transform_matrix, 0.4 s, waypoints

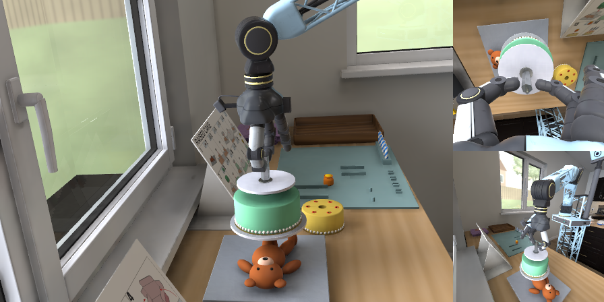R 699 552 1031, 2 -4 -100, 22 -97 5, 28, tips 0 -28 158, 30 111 168, 0 23 160, -30 110 169. Camera 235 1447 1398, 51 -80 -31, -86 -51 -9
matrix: 0.974 0.224 0.015 0.699 0.225 -0.973 -0.044 0.552 0.005 0.046 -0.999 1.031; gripper: 0.028; thumb: 0.000 -0.028 0.158; index: 0.030 0.111 0.168; middle: 0.000 0.023 0.160; ring: -0.030 0.110 0.169

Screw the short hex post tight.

matrix: 0.556 0.830 0.044 0.700 0.831 -0.555 -0.023 0.553 0.005 0.049 -0.999 1.031; gripper: 0.027; thumb: 0.000 -0.026 0.158; index: 0.030 0.124 0.157; middle: 0.000 0.024 0.160; ring: -0.030 0.124 0.157
